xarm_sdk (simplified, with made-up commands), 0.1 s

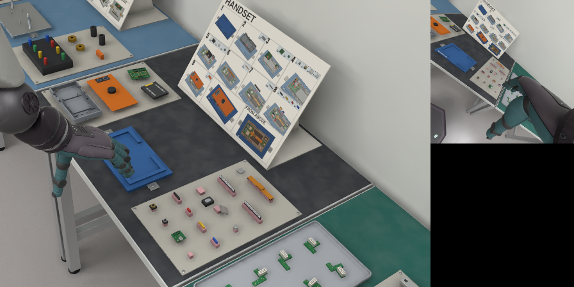R 227 -253 278, 0 0 -100, 100 0 0, 96, tips 15 -12 123, 21 106 124, 4 106 125, -13 107 122, -28 104 102. Base. Camera -88 -924 979, 51 57 -64, 78 -62 7
arm.set_servo_cartesian([226.8, -253.1, 277.5, -179.9, 0.1, 90.0])
arm.set_gripper_position(850)
arm.move_thumb(14.9, -12.0, 123.1)
arm.move_index(21.1, 105.6, 124.2)
arm.move_middle(3.9, 106.3, 125.3)
arm.move_ring(-12.6, 106.7, 121.6)
arm.move_little(-28.1, 104.3, 102.2)
base.move(0.0, 0.0, 0.0)

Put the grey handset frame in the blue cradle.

arm.set_servo_cartesian([227.3, -253.0, 277.5, -179.9, 0.0, 90.0])
base.move(14.2, 21.0, -2.1)
